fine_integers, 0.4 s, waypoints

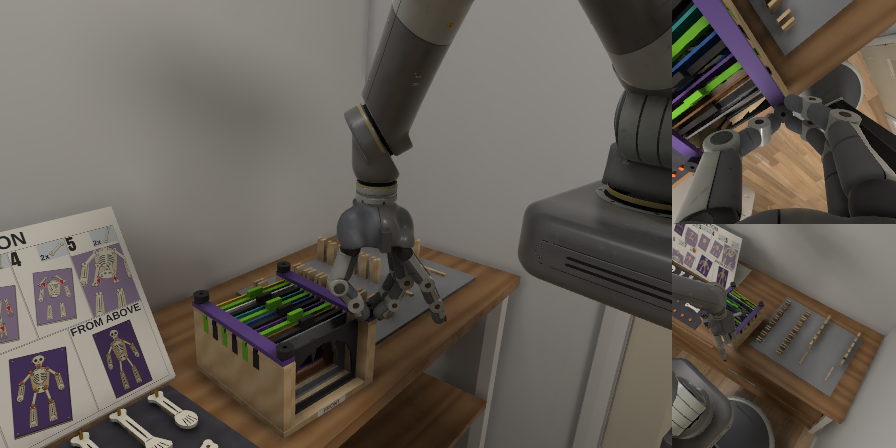R 354 202 149, -1 -3 -100, -51 -86 3, 5, tips 0 -17 174, 30 9 177, 0 12 177, -30 97 176. Base. Camera -159 740 559, 70 -62 -35, -65 -76 4
35407,20184,14931,29980,-8317,-106,510,0,-1676,17429,3034,883,17715,0,1165,17653,-3034,9749,17554,0,0,0

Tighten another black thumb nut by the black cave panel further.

35920,20669,15077,27606,-14481,-206,0,0,440,16409,3034,-989,16797,0,-449,16925,-3034,9733,17567,3,0,-3
